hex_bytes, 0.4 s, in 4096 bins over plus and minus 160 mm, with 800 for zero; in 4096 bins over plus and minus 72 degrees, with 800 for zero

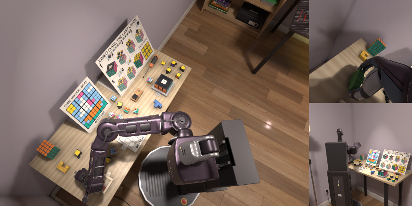R -277 1200 85, 0 100 0, -87 0 49, 53, tips 13 6 105, 20 72 105, 5 72 105, -8 35 48, -18 35 43. Base. Camera 1239, 7 91 41, 100 -8 0

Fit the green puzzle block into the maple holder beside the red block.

7DC7C062B8058006E684980080080080080080080080080080180B7F0800800800800800800
